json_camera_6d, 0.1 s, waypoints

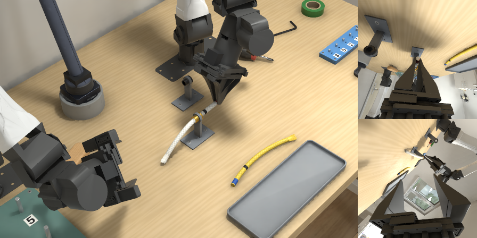R -106 83 1137, 69 -27 67, -37 -93 1, 75. L 88 -45 1302, -34 87 35, 71 48 -52, 8. Camera 954, -4 -71 -70
{"right": {"position": [-0.106, 0.083, 1.137], "rotation": [-0.619, 0.252, 0.744, -0.368, -0.930, 0.008], "gripper": 0.075}, "left": {"position": [0.088, -0.045, 1.302], "rotation": [0.621, -0.069, 0.781, 0.706, 0.482, -0.519], "gripper": 0.008}}

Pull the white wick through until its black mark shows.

{"right": {"position": [-0.106, 0.083, 1.137], "rotation": [-0.619, 0.252, 0.744, -0.368, -0.930, 0.007], "gripper": 0.075}, "left": {"position": [0.088, -0.045, 1.302], "rotation": [0.626, -0.071, 0.776, 0.703, 0.481, -0.523], "gripper": 0.033}}
